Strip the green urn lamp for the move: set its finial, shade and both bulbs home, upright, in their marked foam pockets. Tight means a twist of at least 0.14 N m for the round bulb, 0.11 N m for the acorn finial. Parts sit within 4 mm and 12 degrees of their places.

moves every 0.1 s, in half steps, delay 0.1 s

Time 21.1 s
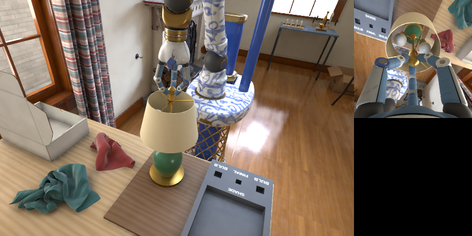C535 R504577396500600499407501537020t500483646i516510646m484508646e531509473

R498498498500390500500m514493493
R498498498500392500500
R500498498500390500500
R500498498500390500500e483502507
R500498498500392500500
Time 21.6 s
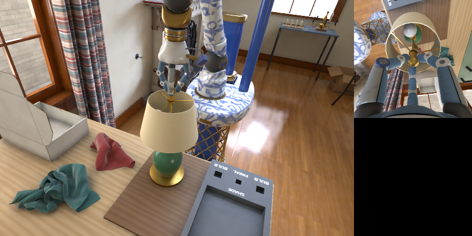C535 R504577396500600499420500440020t500483646i516510646m484508647e528509474

R500498498500392500500
R500498498500390500500
R500498498500390500500
R500500500500392500500e479508506
R500500500500390500500
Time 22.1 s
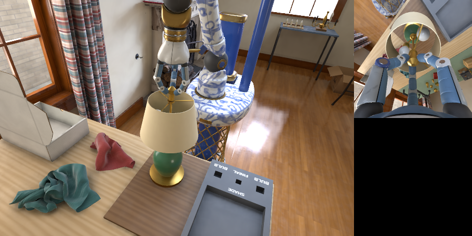C535 R504577396501600499518499402020t500483646i516510646m484508646e524510475

R500498500500390500500
R500500498500390500500e472508505
R500500498500390500500
R500500500500390500500
R502500500500392502500e468514506
